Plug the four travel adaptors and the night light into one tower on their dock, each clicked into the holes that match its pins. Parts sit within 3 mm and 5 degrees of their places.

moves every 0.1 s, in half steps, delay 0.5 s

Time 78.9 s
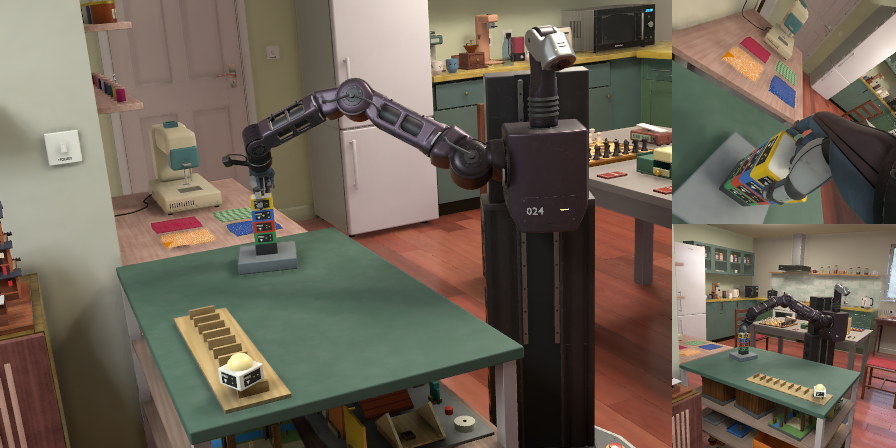C515 R440617767500600500490500600030t509507605i518571606m504527566r489571602l483532545e507553736

Rm501501503
hold
R501500496
Rm500501503
hold
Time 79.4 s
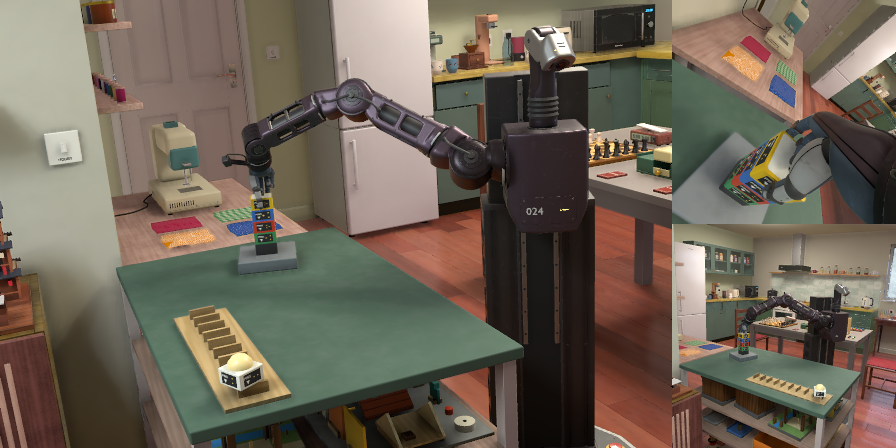C515 R440617767501600499490501599030t509507605i518572606m504528569r489572602l483532545e508553736

Rt499496500i500505500m499499496r500507500
Rt499494500i500507499
Rt499493500r501507500
Rt499496500i500505500m500499498r500504500
Rt500499499i500501500r500501500
hold
Rt501500499
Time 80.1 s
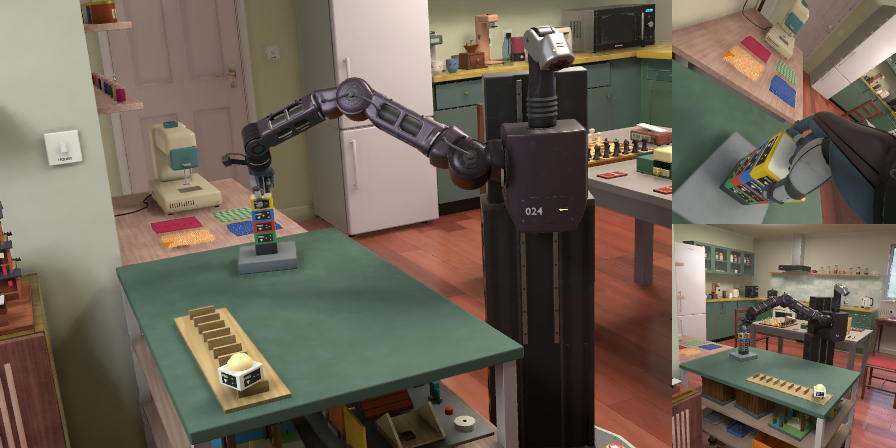C515 R440617767501600499490501599033t509505605i518575606m505527567r489576602l483532545e508553736

hold
Rt500499500
hold
hold
hold
hold
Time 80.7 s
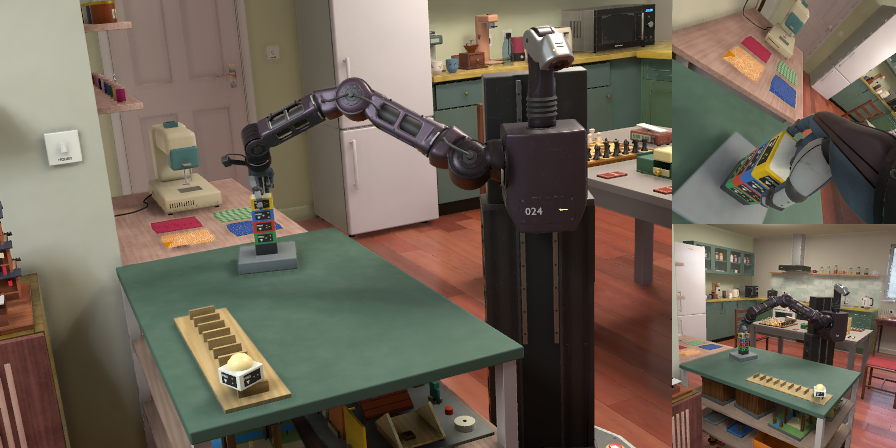C515 R440617767500600499490501599039t509501604i518579605m505526565r489580602l483532545e508553736

R501500496
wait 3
R503482497
R501464496e502490490
R498436493500496500500
R494424483500492500500
R483434461500480500500
R469460441500466500500
R460490426500458500500
R456510425499458502500
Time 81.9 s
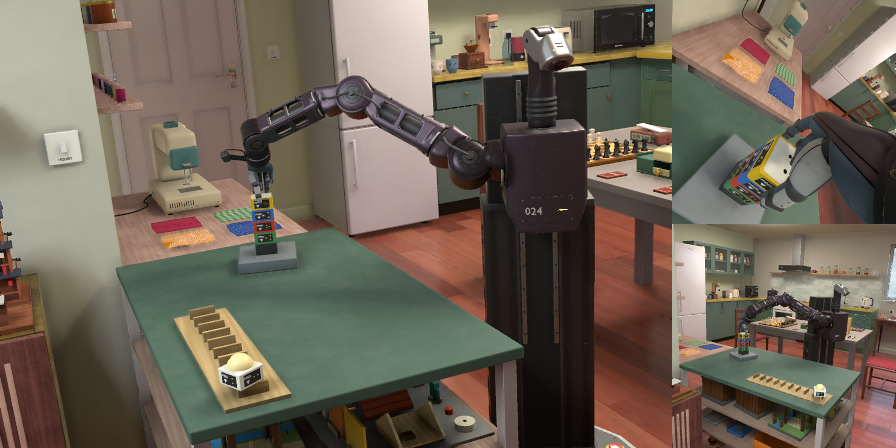C515 R439611766501600499489501599039t509501604i518579605m505526565r489580602l483532545e509550735

R461522425499458502500
R462522425499458502500
R465522424500456500500
R465522424500456500500
R469522426499458502500e483516483
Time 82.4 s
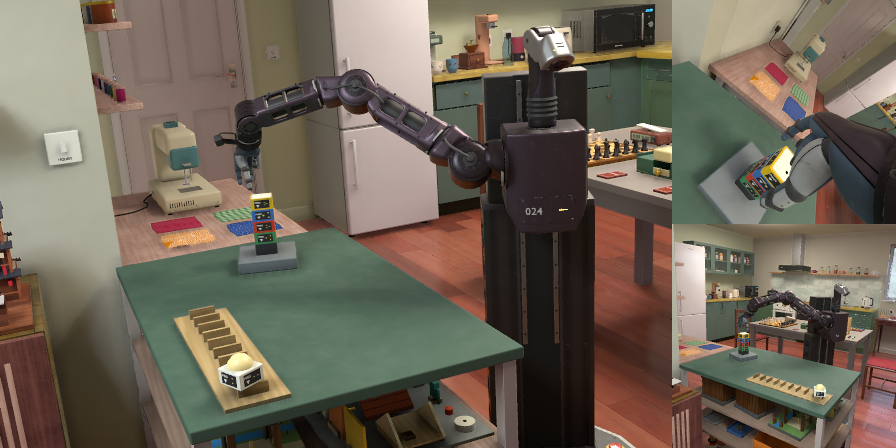C515 R431603753501600499463501593039t509501604i518579605m505526565r489580602l483532545e508548731

R471522426499458502500
R473522425499458502500
R475522426499458502500
R477522427499458502500
R480522426500458500500
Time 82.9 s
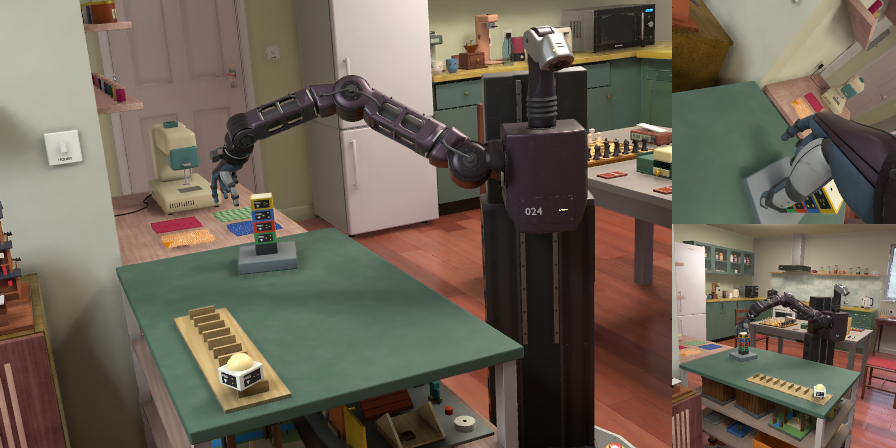C515 R422609735501600500432501573039t509501604i518579605m505526565r489580602l483532545e505552728

R484522425500456500500
R486522426498458499500
R490522425497458501500
R493522424499458502500
R496522423499456502500
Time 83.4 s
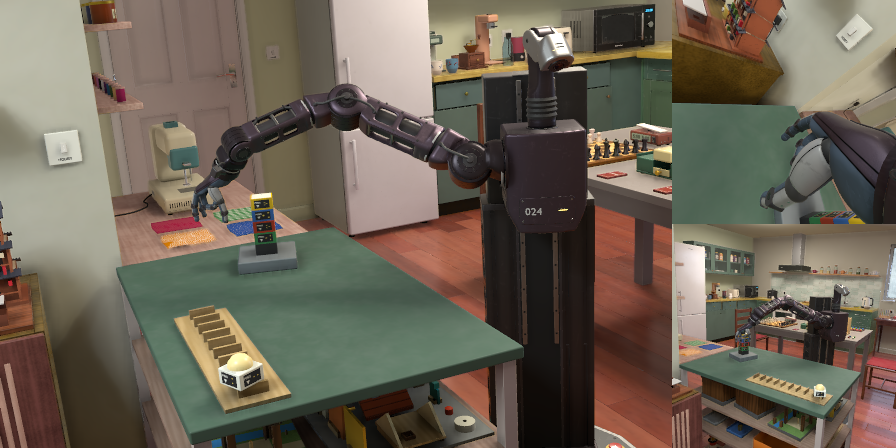C515 R415614717500600500410500545039t509501604i518579605m505526565r489580602l483532545e501557725

R497522426500456500500
R499522426500458500500
R501522425500458500500
R504522424499458502500
R506522425499458502500
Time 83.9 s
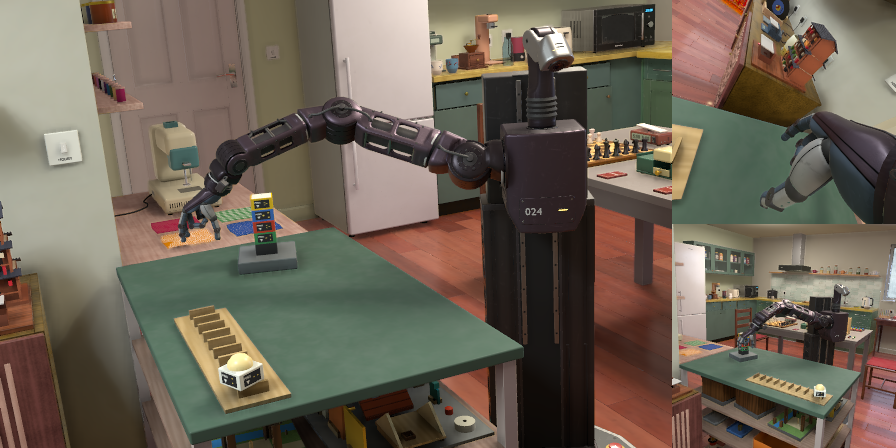C515 R412620698500600500400500509039t509501604i518579605m505526565r489580602l483532545e497564723

R507522426500458500500
R509522426498458499500
R510522431498460499500
R509518439499466502500
R507514453499474502500
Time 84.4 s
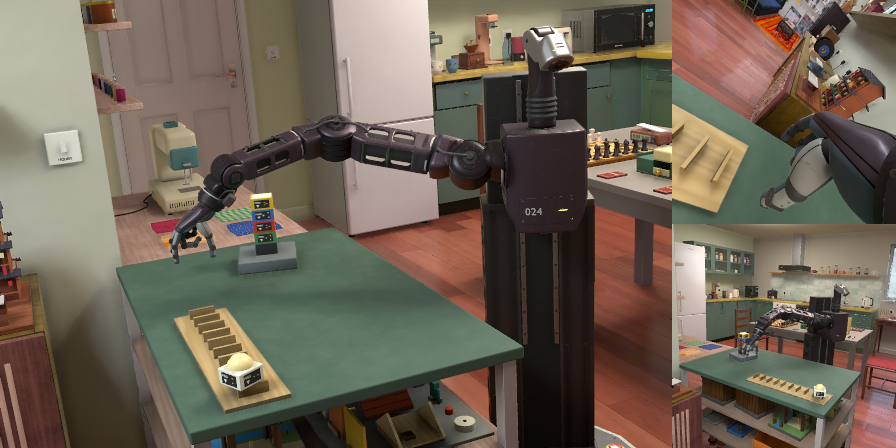C515 R412626680500600500404500473039t509501604i518579605m505526565r489580602l483532545e494573718

R506510468500482500500
hold
R504502495
hold
hold
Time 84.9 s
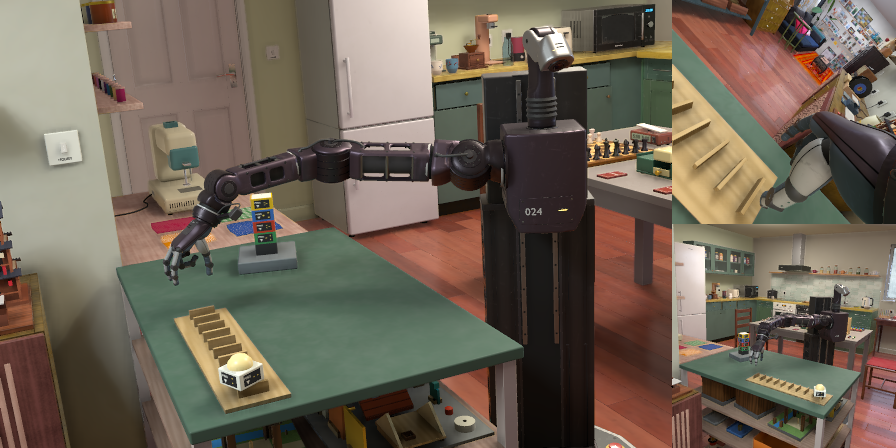C515 R413631664500600500417500445039t509501604i518579605m505526565r489580602l483532545e491584710

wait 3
R505500504
hold
hold
R504498500
hold
hold
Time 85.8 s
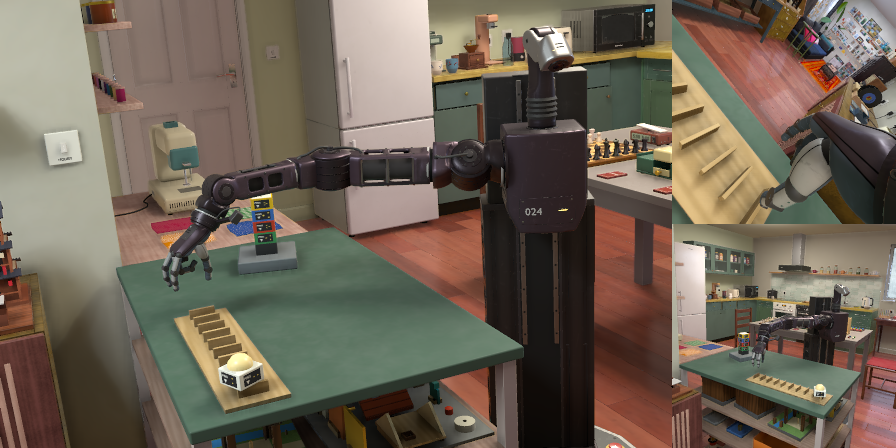C515 R414631662500600500419500442039t509501604i518579605m505526565r489580602l483532545e491587709

B503501503
B513505511
B527512523
B540519534
B550523542
B555525546
B555526547
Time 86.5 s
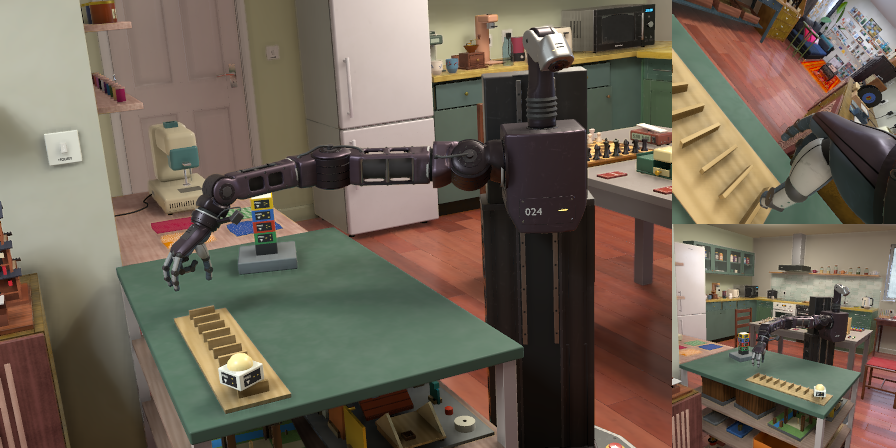C515 R414631662500600499419500441039t509501604i518579605m505526565r489580602l483532545e491586706

B550524543
B542520536
B531514526
B517507515
hold
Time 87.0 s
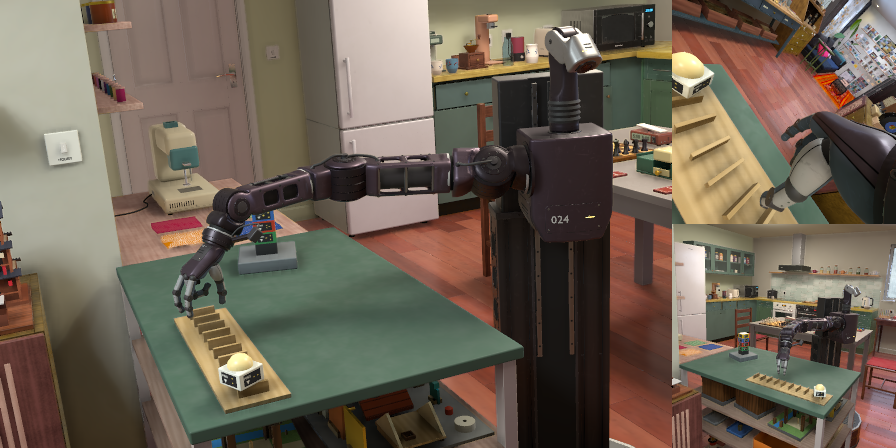C515 R432632612500600500428500431039t509501604i518579605m505526565r489580602l483532545e504586664

hold
hold
hold
hold
hold
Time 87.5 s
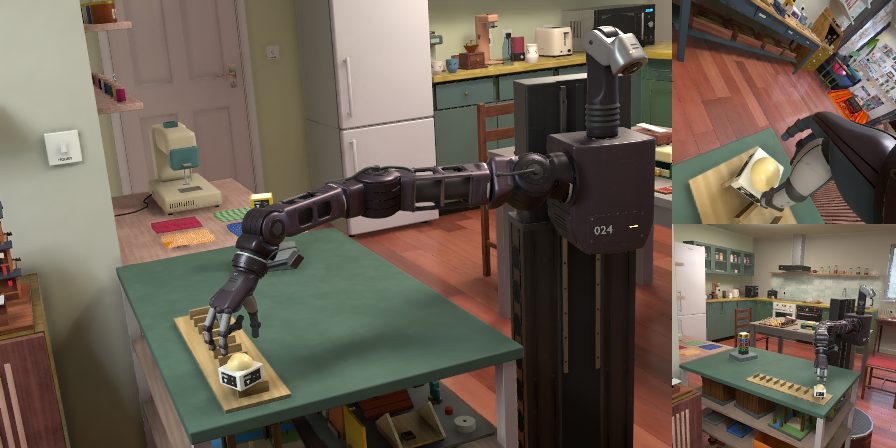C515 R450631577500600500435500424039t509501604i518579605m505526565r489580602l483532545e514586641

hold
Rt500499500m500502499
Rm500500497
Rm500500497
Rm500500497
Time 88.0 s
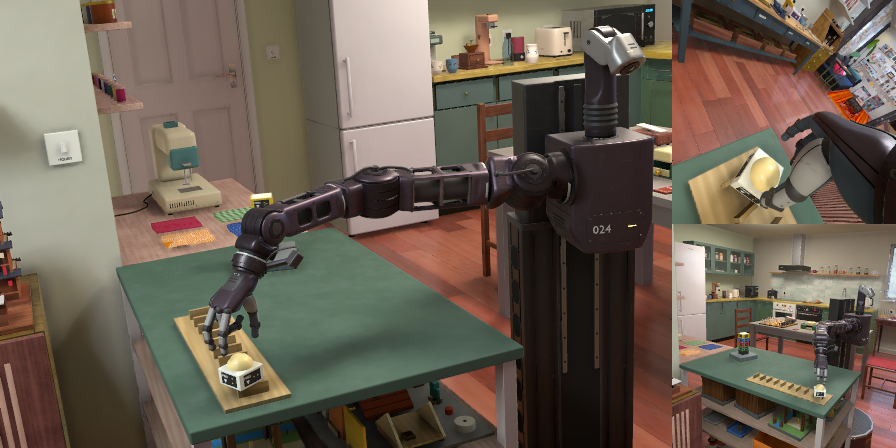C515 R449631578500600500435500424039t509501604i518579605m505526565r489580602l483532545e514586641

Rt500501500
Rm500501498
hold
Rm500501499
Rm500501499
Rm500501499
Rm500501499
Rm500501499
Rm500501499
Rm500501499
R504506501m500501499
R504520501m500501499
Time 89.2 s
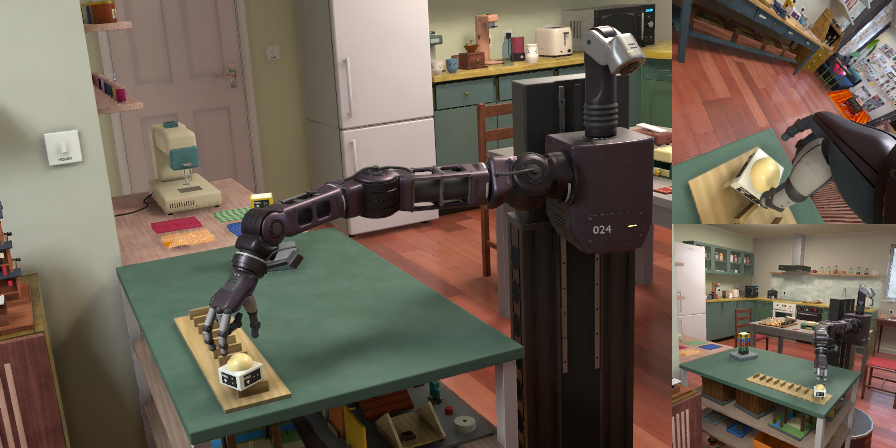C515 R449631578500600500435500424041t509501604i518579605m505529558r489580602l483532545e514586641

R504536501m500501499
R504550501m500501499
R504552501m500501499
R504544501m500501499
R504530501m500501499
Rm500501499
Rm500501499
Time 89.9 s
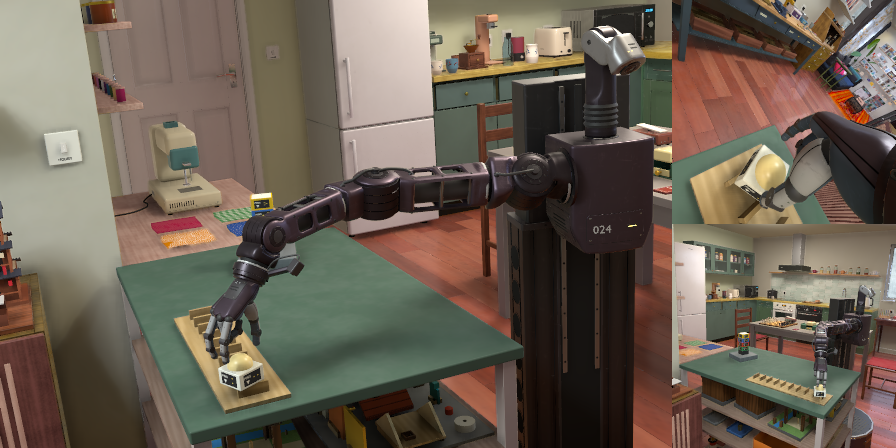C515 R450638579500600500435500424041t509501604i518579605m505531556r489580602l483532545e514587641

hold
hold
Rt501507500i500493500r500493500
Rt502509501
Ri500493500r500493500
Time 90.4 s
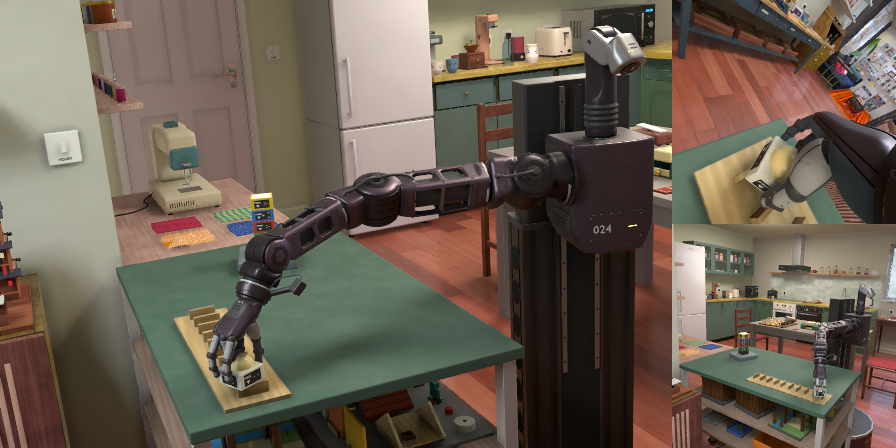C515 R450644579500600500435500424042t509501604i518579605m505533554r489580602l483532545e514589640

Rt501507500i500494500r500495500
Rt500507500i500494500
Rt499507500i499493500r500496500
Rt499510500i499494500r501494500
Rt500512500
Rr501494499
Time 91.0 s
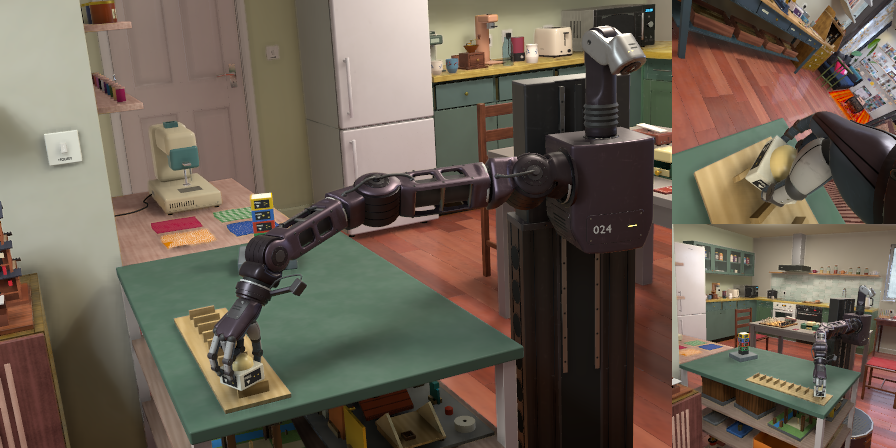C515 R450644579500600500435500424033t509506605i518571605m505533554r489572602l483532545e514589640

Rr501494499
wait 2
R502488501
R501470503
R499448514499508502500r499498500
R497436529499518502500r499497500
R492440548500530500500
R487452561500538500500r500495500
R482464568500542500500
R484468569500542500500r501495500
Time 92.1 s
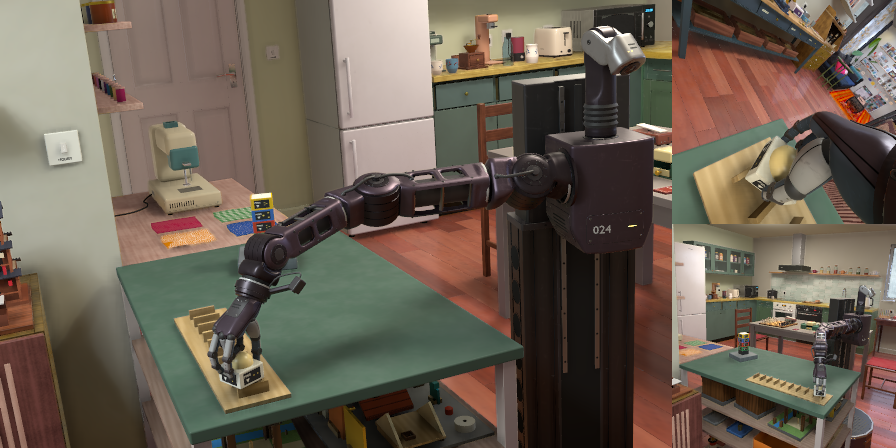C515 R449641579500600500434500425033t509506605i517571605m505533554r490570602l483532545e513587642

R485470567500542500500
R487470568502542501500
R489470567502542501500
R490470569500542500500
R490470569500540500500
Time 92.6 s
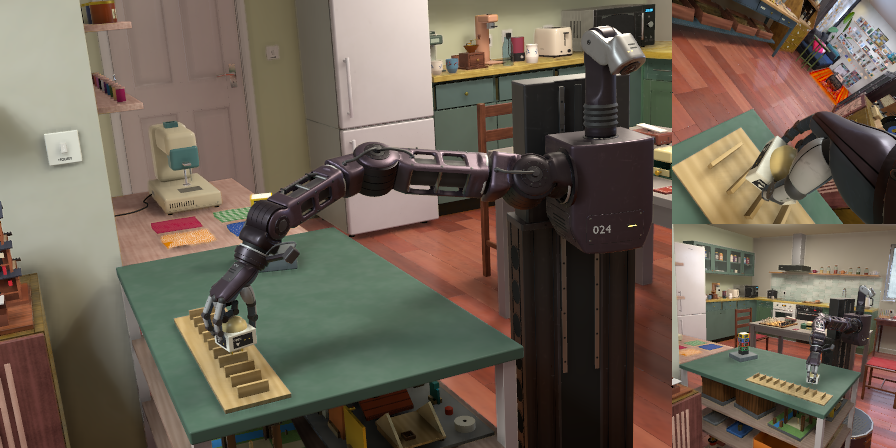C515 R446629592500600500416500446033t509507605i517571605m505533554r489571602l483532545e514572651

R492470570500540500500
R495470569502542501500
R497470569500542500500
R499470568500542500500
R500470571500542500500
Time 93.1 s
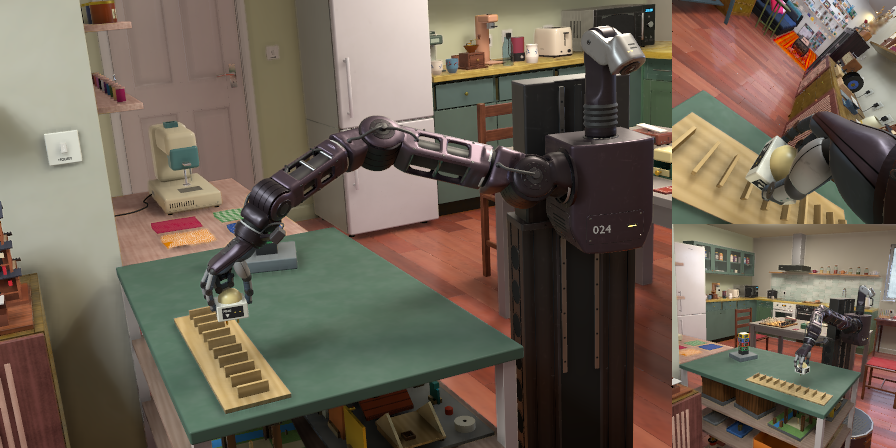C515 R442622609500600499402500479033t509507605i517571605m505533554r489571602l483532545e518562656

R503470570503542499500
R505470571503542499500
R509470572502542501500e512478502
R511470571500542500500e512480502
R515470572500542500500
